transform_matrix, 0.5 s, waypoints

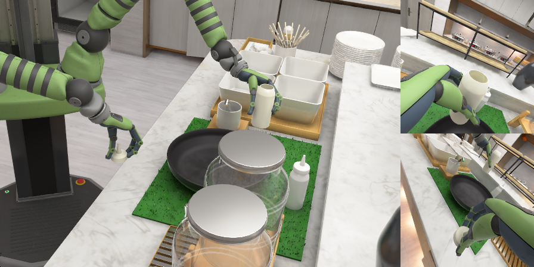R 567 242 146, 0 0 -100, 0 100 0, 43, tips 16 10 148, 24 69 144, 6 69 144. L 564 702 248, 80 -15 -58, -21 -98 -4, 59, tips 15 -3 148, 23 -76 144, 5 -79 144. Camera 1776 45 1013, -79 30 -54, 31 95 7
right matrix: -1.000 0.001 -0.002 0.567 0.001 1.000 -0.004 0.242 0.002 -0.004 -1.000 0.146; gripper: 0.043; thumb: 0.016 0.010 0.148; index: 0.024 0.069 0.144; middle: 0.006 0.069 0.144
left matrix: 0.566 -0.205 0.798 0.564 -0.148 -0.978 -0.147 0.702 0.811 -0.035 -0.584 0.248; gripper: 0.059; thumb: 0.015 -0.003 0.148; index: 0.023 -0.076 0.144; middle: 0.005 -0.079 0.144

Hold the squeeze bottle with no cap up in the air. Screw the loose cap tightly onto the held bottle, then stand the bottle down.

right matrix: -0.902 -0.431 0.000 0.554 -0.431 0.902 -0.004 0.241 0.002 -0.004 -1.000 0.200; gripper: 0.029; thumb: 0.019 0.050 0.147; index: 0.020 0.043 0.134; middle: 0.006 0.055 0.139
left matrix: 0.450 -0.581 0.678 0.534 -0.369 -0.813 -0.451 0.555 0.813 -0.047 -0.580 0.249; gripper: 0.044; thumb: 0.016 -0.028 0.149; index: 0.021 -0.051 0.137; middle: 0.006 -0.064 0.140
